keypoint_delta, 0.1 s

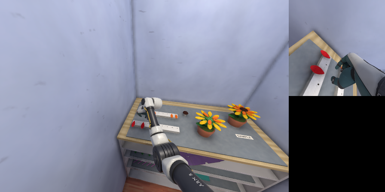R -9 570 594, 10 95 28, -95 1 32, 14, tips 15 26 124, 15 68 125, 6 43 74, -10 40 66, -21 39 59. Base. Head -10 31. Camera 678, 0 53 85, 100 0 0

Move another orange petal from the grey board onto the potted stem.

R460514497500499508490499505t500500500i500500500m500500500r500500499l500500500 B500500500 E500500
